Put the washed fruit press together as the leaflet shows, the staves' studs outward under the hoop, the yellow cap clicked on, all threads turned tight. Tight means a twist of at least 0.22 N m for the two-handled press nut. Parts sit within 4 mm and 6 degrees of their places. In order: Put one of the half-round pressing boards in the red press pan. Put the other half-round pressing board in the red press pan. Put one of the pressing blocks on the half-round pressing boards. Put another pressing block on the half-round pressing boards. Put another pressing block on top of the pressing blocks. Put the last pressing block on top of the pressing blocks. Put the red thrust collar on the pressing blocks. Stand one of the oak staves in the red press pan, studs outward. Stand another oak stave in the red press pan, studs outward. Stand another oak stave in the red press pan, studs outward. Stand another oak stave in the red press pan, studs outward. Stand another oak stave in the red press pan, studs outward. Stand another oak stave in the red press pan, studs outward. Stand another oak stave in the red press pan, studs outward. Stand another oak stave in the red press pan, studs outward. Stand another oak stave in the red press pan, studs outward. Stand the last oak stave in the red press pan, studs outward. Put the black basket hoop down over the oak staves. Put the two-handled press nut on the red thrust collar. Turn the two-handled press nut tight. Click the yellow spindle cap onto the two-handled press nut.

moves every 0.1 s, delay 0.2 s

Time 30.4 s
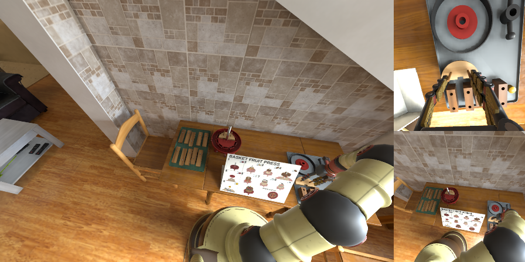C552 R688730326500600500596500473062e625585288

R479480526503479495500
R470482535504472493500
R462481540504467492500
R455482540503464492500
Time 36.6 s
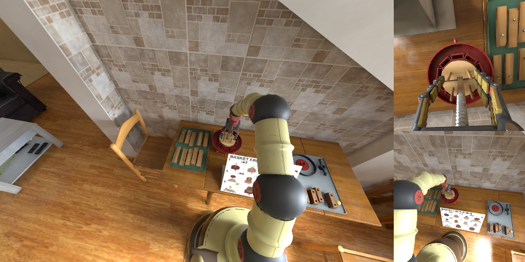C552 R559713402500600500404500528080e554573323

R506471492498496500522
R513473485497492501500
R520477477496487502500
R528478468494482504500
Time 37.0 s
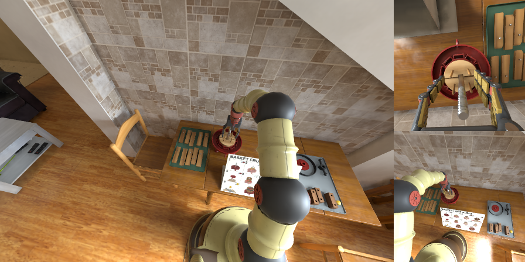C552 R561704400500600499403500525081e554568320

R535476461493479505500
R541475457494478506500
R543476455495479507500
R545479455495480507500
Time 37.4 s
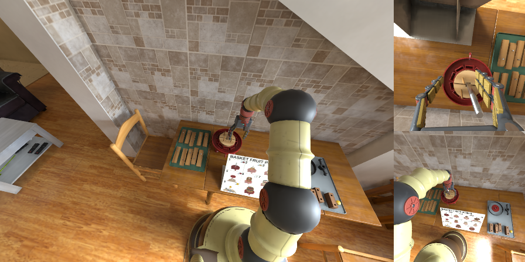C552 R572694388496600491400496500091e560560312

R547482456496482508500
R548485458498483508500
R549488458499484508500
R550493459500485508500
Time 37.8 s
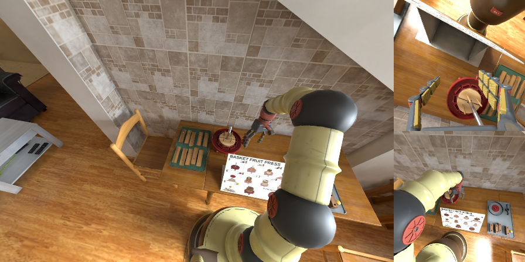C552 R591686369489598483406485470102e570554302

R551497460502485508500
R552502461503486507500
R553507462504486506500
R553512464506486505500
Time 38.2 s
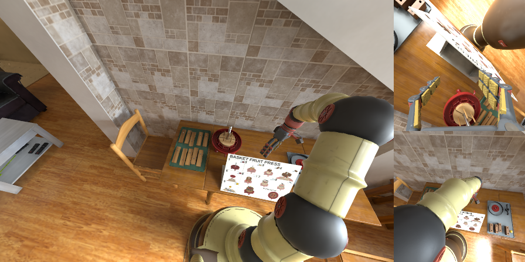C552 R612683352481596481418474449102e581552294

R552517466507486503500
R551522467507486501500
R550526468507486500500
R550530470507486498500
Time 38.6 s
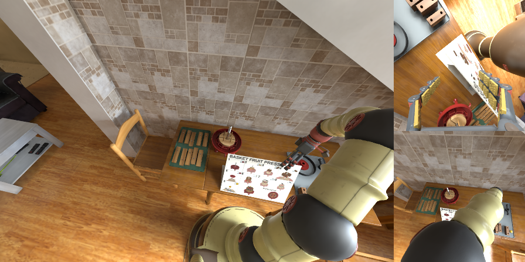C552 R635688337476596485433473431103e594556289

R549532471507486497500
R547535471507486495500
R546537471507486493500
R544539472506486492500
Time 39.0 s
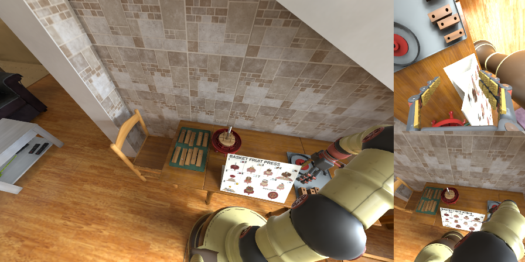C552 R657701324478597491450481416103e608564285

R543540472506487491500
R541539472505488490500
R537536473504489490500
R527527480502491492500
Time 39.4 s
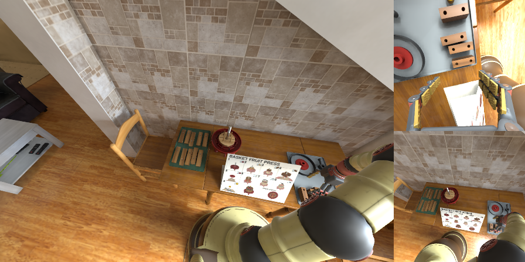C552 R677718312488599497467493406102e620574280

R516517487501495494500
R507507494501498496500
hold
hold
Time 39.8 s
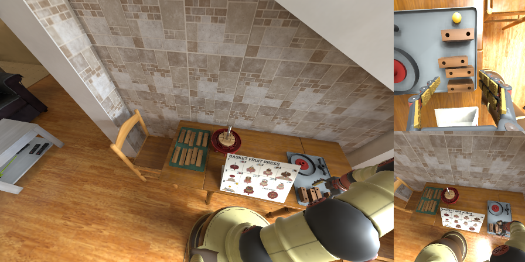C552 R688730304498600500480500402103e626582276

hold
hold
hold
hold
R498498500
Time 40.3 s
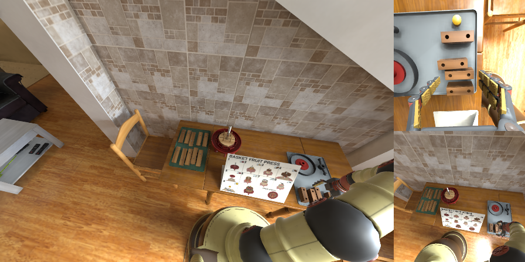C552 R689731304500600500480500402102e627582276

hold
hold
hold
R499502499
R499506499
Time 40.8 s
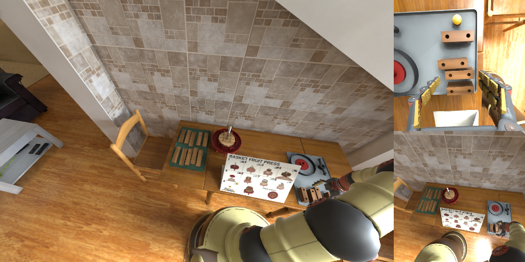C552 R689731304500600500480500402102e627582276

R499512499499499500500
R500516499
R499515499
R499509499
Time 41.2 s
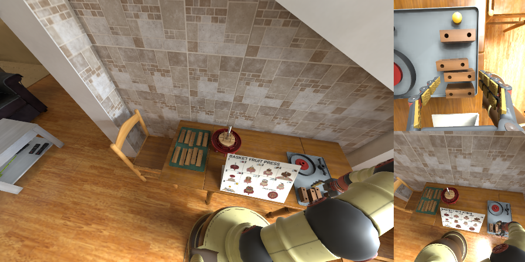C552 R689735304500600499481499402102e628584277

hold
R498499499
hold
R499499500500500500478
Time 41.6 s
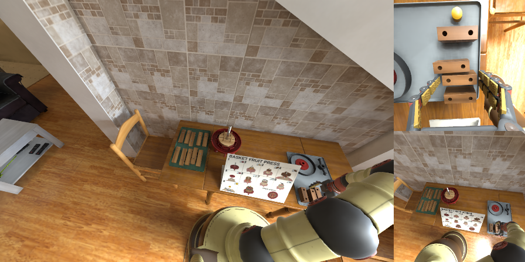C552 R689740304500600499481499402103e629588277

hold
R499498499
hold
hold
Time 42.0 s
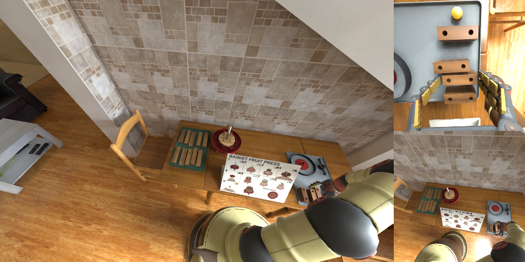C552 R689740304500600499481499402100e630588278

hold
hold
hold
hold
